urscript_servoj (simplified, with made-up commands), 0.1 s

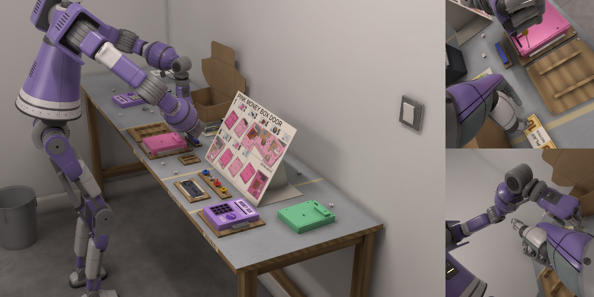R joints 61 41 -97 58 -4 91 131, 301 -127 157, -83 56 6, 56 82 12, 0, tips 67 94 80, 23 44 59, 5 42 50, -12 41 47. L joints 75 4 -85 62 63 -77 -26, 452 -19 68, -5 57 -82, -8 81 57, 18, tips 15 -24 124, 15 -70 125, 7 -43 74, -10 -40 66. Torso joints 512. Base. Camera -492 -2390 1122, 40 81 -44, 90 -44 0
right: servoj([1.0703, 0.7112, -1.6875, 1.0071, -0.0747, 1.5931, 2.2785])
right: rq_move(255)
right: set_thumb([0.067, 0.094, 0.080])
right: set_index([0.023, 0.044, 0.059])
right: set_middle([0.005, 0.042, 0.050])
right: set_ring([-0.012, 0.041, 0.047])
left: servoj([1.3056, 0.0667, -1.4806, 1.0808, 1.1045, -1.3494, -0.4458])
left: rq_move(208)
left: set_thumb([0.015, -0.024, 0.124])
left: set_index([0.015, -0.070, 0.125])
left: set_middle([0.007, -0.043, 0.074])
left: set_ring([-0.010, -0.040, 0.066])
set_torso([0.512])
set_base([0.000, 0.000, 0.0000])

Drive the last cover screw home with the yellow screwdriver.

right: servoj([1.0273, 0.7641, -1.6585, 1.0861, -0.0234, 1.4842, 2.2568])
right: set_thumb([0.065, 0.095, 0.080])
right: set_index([0.023, 0.048, 0.056])
right: set_middle([0.005, 0.047, 0.052])
right: set_ring([-0.013, 0.044, 0.047])
left: servoj([1.3064, 0.0646, -1.4804, 1.0774, 1.1050, -1.3496, -0.4472])
left: rq_move(207)
left: set_index([0.015, -0.069, 0.125])
left: set_middle([0.007, -0.043, 0.075])
set_base([0.000, 0.000, -0.0001])
